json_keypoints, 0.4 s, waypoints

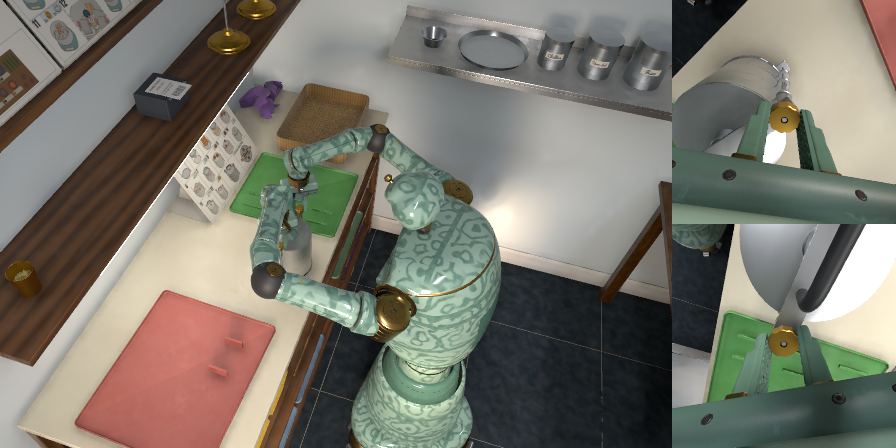R 541 -70 201, 0 1 -100, 72 70 0, 27. L 516 95 199, 1 1 -100, 64 77 1, 27. Base. Camera -116 998 1556, 29 -59 -75, -88 -47 4
{"right": {"points": [541.8, -71.2, 321.3, 524.6, -86.4, 201.2, 558.0, -53.8, 201.4]}, "left": {"points": [515.4, 94.1, 319.2, 531.2, 113.1, 199.4, 501.1, 77.1, 199.0]}, "base": [0.0, 0.0, 0.000]}

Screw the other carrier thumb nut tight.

{"right": {"points": [542.2, -70.7, 320.6, 531.1, -68.7, 200.7, 550.9, -71.3, 200.5]}, "left": {"points": [516.0, 94.8, 318.6, 526.1, 96.4, 198.6, 506.1, 95.8, 198.6]}, "base": [-0.1, 0.1, 0.000]}
